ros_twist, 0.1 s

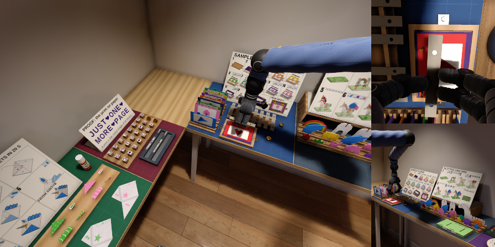R 806 -246 862, 0 0 -100, -93 37 0, 13, tips 0 -19 159, 15 17 160, -15 17 160. Base. Camera 136 1 1586, 66 6 -75, 9 -100 0

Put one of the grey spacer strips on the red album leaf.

twist: {linear: {x: -0.012, y: 0.000, z: -0.024}, angular: {x: -0.01, y: -0.02, z: 0.15}}
gripper: {position: 0.000}
thumb: {thumb_x: 0.000, thumb_y: 0.000, thumb_z: 0.000}
index: {index_x: 0.000, index_y: 0.000, index_z: 0.000}
middle: {middle_x: 0.000, middle_y: 0.000, middle_z: 0.000}
cmd_vel: {linear: {x: 0.000, y: 0.000}, angular: {z: 0.00}}
